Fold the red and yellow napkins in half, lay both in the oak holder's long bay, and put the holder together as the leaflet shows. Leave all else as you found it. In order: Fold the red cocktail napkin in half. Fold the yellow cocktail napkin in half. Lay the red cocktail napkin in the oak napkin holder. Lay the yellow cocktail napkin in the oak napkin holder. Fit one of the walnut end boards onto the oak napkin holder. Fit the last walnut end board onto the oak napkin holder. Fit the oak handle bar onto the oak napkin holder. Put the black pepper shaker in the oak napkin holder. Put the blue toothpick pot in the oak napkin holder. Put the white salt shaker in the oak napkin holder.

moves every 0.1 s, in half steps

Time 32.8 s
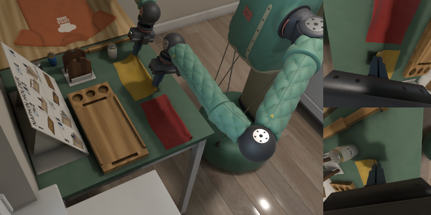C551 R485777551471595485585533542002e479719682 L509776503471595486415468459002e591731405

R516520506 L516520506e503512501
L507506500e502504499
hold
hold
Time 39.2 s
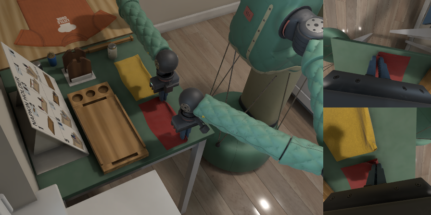C551 R517782490500600500589500545003e470724607 L538782444500600499410499456009e650726386

hold
hold
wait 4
R494486502 L500478500
R488462501 L495454496
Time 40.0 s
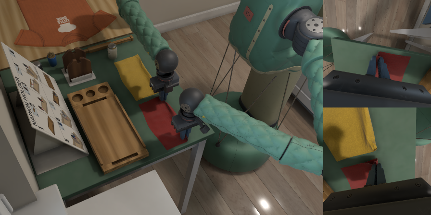C551 R517781490500600500589500545002e470724607 L538781443500600500410500456008e650726386

R479436495 L484426491500500500495
R476412490 L475410488
R465400485e501448487 L465402485e464468500
R457398479 L458398480e452466504
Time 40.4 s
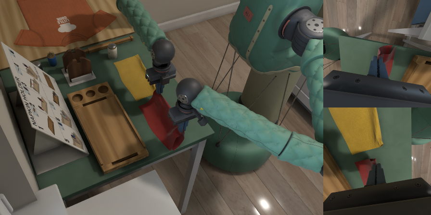C551 R512768488500600500589500545002e470715606 L534768441499600500410500456003e646720386

R443406476 L444406475e441468506
R432418474 L433418473500498500500e434474509
R417434470 L419432470
R408444468 L412444470
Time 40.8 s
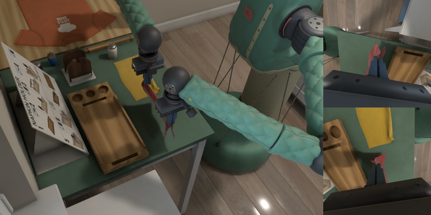C551 R497749481500600500589500545002e470705604 L519748435500600501411500455003e635714387

R403458467 L407458469
R403462467499498503500 L407462469498498501500
R403470467 L407468469
R404476469498498501500e511492459 L409474470e413486525
